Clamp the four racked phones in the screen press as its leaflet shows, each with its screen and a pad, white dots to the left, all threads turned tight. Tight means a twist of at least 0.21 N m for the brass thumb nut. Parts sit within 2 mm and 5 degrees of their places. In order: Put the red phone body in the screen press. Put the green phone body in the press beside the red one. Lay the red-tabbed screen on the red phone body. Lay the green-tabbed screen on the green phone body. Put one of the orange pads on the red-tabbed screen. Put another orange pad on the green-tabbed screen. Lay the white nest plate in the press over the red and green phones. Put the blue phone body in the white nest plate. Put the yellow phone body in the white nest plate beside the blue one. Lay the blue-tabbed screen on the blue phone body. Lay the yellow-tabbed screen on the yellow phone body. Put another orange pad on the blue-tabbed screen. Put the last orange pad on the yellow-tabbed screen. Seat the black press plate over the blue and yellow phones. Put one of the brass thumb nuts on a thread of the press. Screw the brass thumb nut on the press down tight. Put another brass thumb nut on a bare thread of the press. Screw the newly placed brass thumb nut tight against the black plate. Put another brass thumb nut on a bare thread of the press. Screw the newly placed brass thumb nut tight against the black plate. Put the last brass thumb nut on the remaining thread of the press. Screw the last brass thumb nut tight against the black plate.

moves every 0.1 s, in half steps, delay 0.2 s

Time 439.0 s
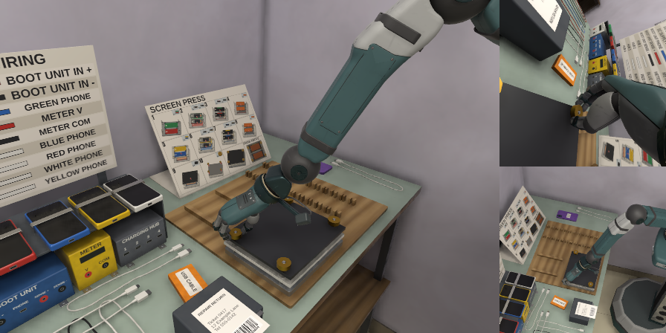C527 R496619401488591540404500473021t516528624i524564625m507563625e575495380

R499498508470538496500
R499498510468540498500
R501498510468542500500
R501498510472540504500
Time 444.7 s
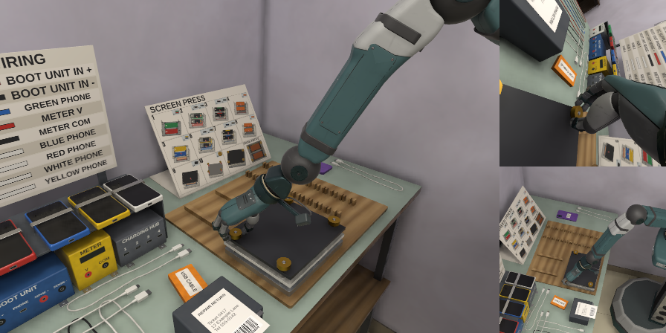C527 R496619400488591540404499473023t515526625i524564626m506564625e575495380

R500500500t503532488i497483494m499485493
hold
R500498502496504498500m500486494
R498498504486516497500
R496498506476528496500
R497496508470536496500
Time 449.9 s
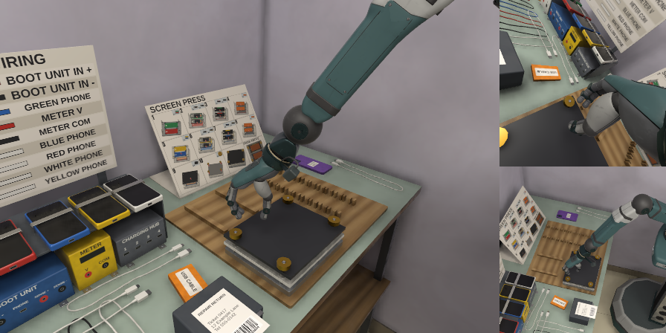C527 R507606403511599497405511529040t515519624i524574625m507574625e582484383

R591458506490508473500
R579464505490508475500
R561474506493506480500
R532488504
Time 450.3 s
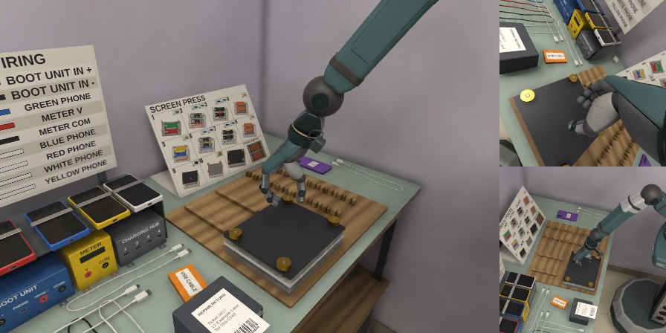C527 R527597404528595490410530533040t515519624i524574625m507574625e592473383

hold
hold
R500500502500500498500
hold
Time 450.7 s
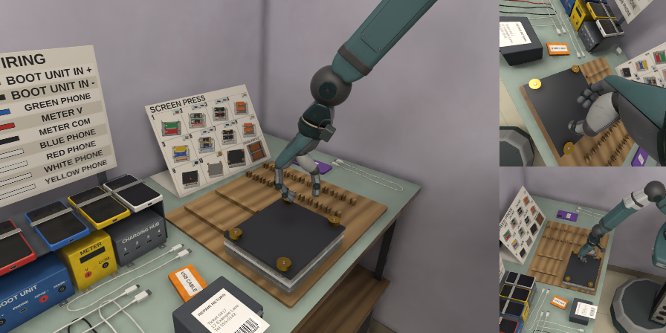C527 R533594404534593487413536533040t515519624i524574625m507574625e596469383

hold
hold
hold
hold
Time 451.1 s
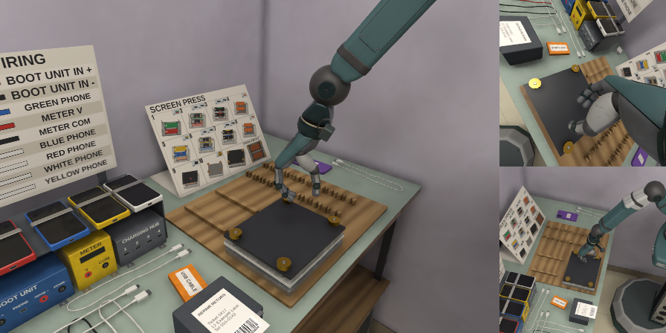C527 R533594404535593487413537533040t515519624i524574625m507574625e596469384

hold
hold
hold
hold
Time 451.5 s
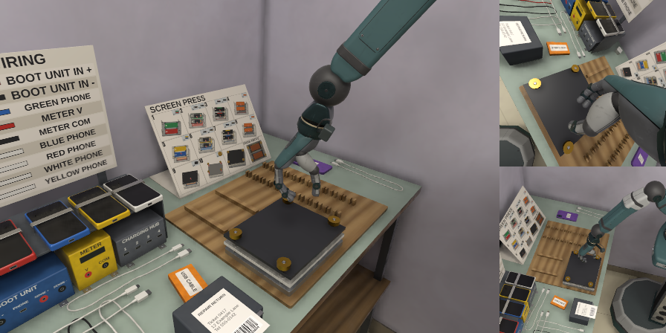C527 R533594404535593487413537533040t515519624i524574625m507574625e596469384

hold
hold
hold
hold
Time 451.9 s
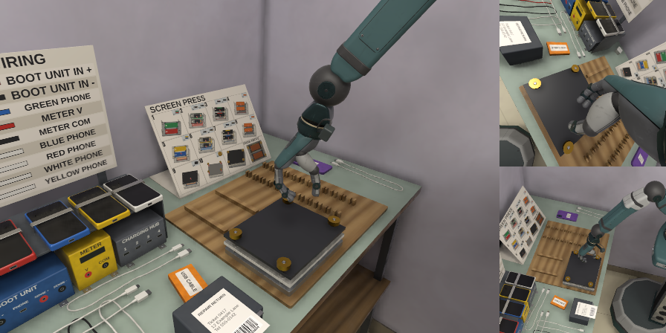C527 R533594404535593487413537533040t515519624i524574625m507574625e596469384

done
